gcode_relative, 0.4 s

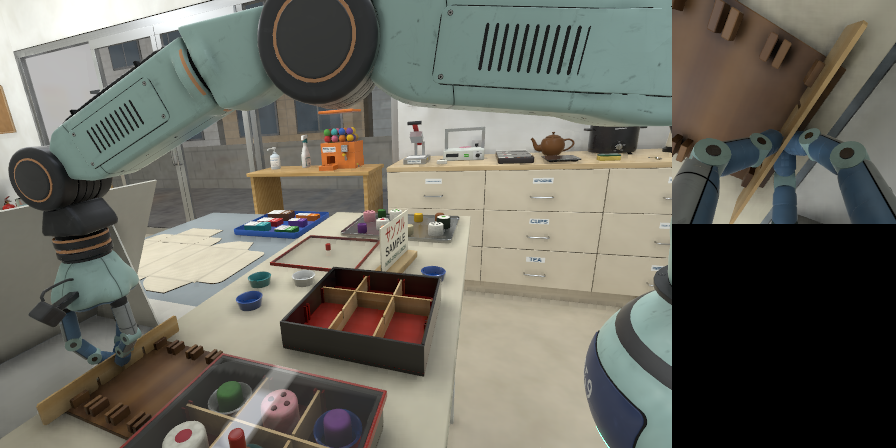R 666 133 33, -1 0 -100, 100 -3 -1, 0, tips 0 -10 146, 6 3 145, -4 3 146. Base. Camera 206 392 320, 38 -88 -27, -92 -38 -7

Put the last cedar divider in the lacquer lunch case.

G91 G1 X0.2 Y0.0 Z18.9 A0.0 B-0.1 C0.6 S24.1
